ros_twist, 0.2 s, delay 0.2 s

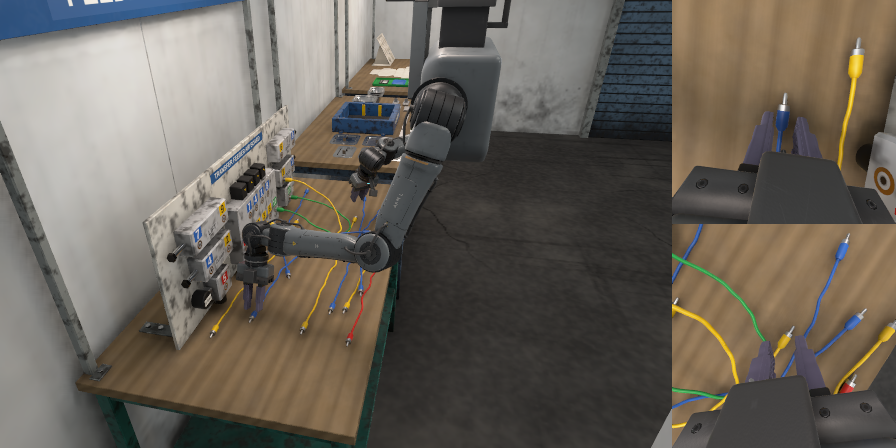R 311 -264 115, 30 -36 -88, -76 -65 0, 26. L 504 331 37, 2 37 -93, 100 -5 0, 25. Base. Camera 37 1250 871, 20 -85 -49, -97 -22 -2

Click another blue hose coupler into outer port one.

right_twist: {linear: {x: 0.000, y: 0.000, z: 0.000}, angular: {x: 0.00, y: 0.00, z: 0.00}}
right_gripper: {position: 0.026}
left_twist: {linear: {x: -0.004, y: 0.003, z: -0.031}, angular: {x: 0.00, y: 0.00, z: 0.00}}
left_gripper: {position: 0.025}
cmd_vel: {linear: {x: 0.000, y: 0.000}, angular: {z: 0.00}}
